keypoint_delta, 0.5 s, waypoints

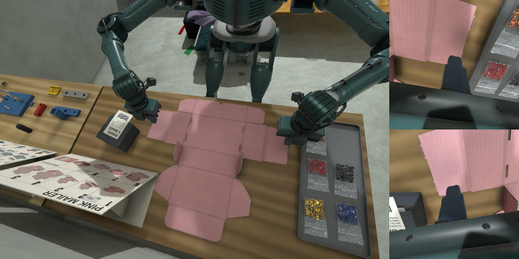R -258 613 340, 2 100 -1, 97 -3 -24, 0. L 214 614 223, -3 100 -1, 97 2 -25, 0. Base. Camera 702, -14 90 42, 99 16 0

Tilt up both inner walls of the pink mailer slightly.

R456556521500500503500501503 L545556502511500500502501502 B501501500
